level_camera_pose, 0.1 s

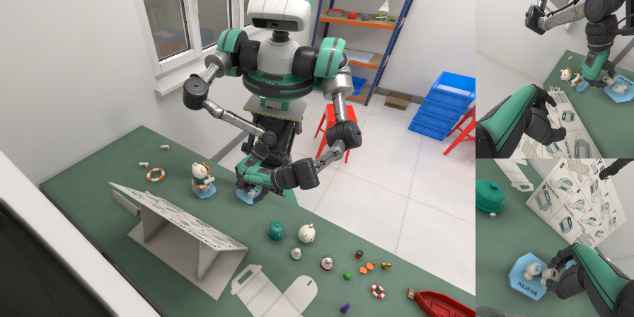R 14 732 628, -17 98 13, -68 -2 -73, 18, tips 15 29 124, 24 62 126, 5 62 125, -10 43 56, -22 41 51. L 19 576 458, -38 92 -5, 71 25 -66, 31, tips 15 -15 124, 15 -78 126, 6 -44 74, -10 -40 66, -22 -39 59. Base. Camera 1619, -2 68 73, 100 2 0
R504683407483598513432498427018t500500500i500500500m500500500r500500500l500500500 L505644365462592495571525434031t500500500i500500500m500500500r500500500l500500500 B500500500

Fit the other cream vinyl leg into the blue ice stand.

R503685407483598513432498427003t502519494i498489497m500491496l501499501 Lm500500499
